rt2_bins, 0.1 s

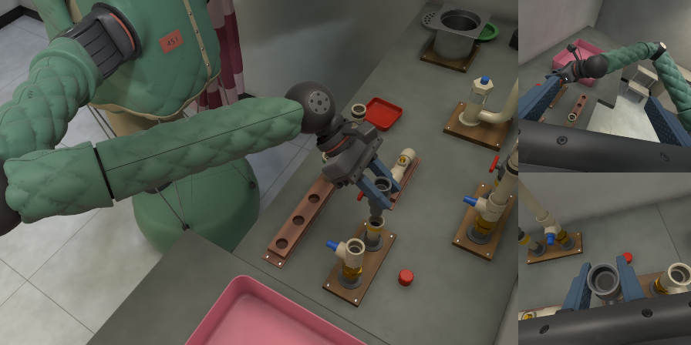R 840 -240 176, 76 1 -64, 1 -100 0, 31. L 642 40 452, 12 -96 -26, -97 -17 18, 110. Base. Camera 954 -723 817, -40 49 -77, 83 56 -8

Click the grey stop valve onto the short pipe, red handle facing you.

0 129 127 125 128 128 128 211 128 128 128 128 128 128 0 128 128 128
